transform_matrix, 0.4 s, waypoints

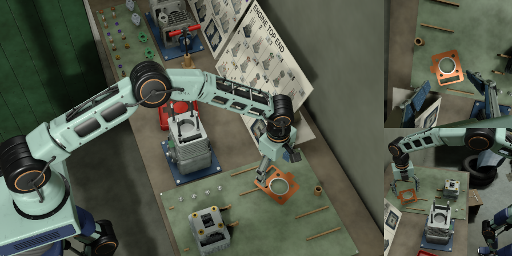R 680 -46 71, 0 0 -100, -89 -46 0, 105. Base. Camera 258 -830 1469, 14 58 -80, 95 -31 -7
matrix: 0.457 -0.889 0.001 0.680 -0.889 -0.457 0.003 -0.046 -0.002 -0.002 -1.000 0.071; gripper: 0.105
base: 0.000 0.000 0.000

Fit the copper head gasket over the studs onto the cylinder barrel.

matrix: 0.447 -0.892 -0.062 0.679 -0.892 -0.450 0.041 -0.049 -0.064 0.037 -0.997 0.032; gripper: 0.101
